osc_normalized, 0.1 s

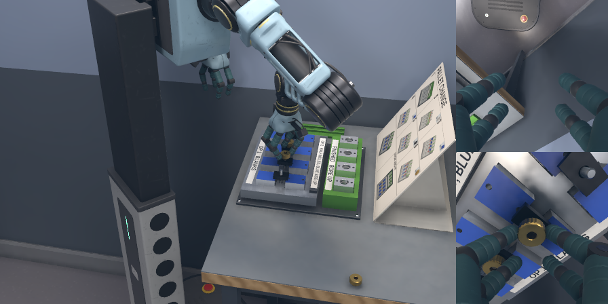R 255 -145 52, 1 14 -99, -100 5 0, 24, tips 18 -20 131, 19 20 131, -19 19 131, -19 -19 131. L 242 182 104, 0 0 -100, -7 100 0, 52, tips 19 34 131, 19 -34 131, -19 -34 131, -19 34 131. Base. Camera -548 -1219 922, 42 72 -55, 85 -52 -3

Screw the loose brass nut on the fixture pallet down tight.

[0.014, -0.005, 0.000, 0.001, 0.002, -0.233, 0.83, 0.000, 0.014, 0.000, 0.000, -0.015, -0.005, 0.000, -0.007, -0.003, 0.000, 0.008, -0.003, 0.000, 0.000, 0.000, 0.000, 0.000, 0.000, 0.08, 0.000, 0.000, 0.000, 0.000, 0.000, 0.000, 0.000, 0.000, 0.000, 0.000, 0.000, 0.000, 0.000, 0.000, 0.000]
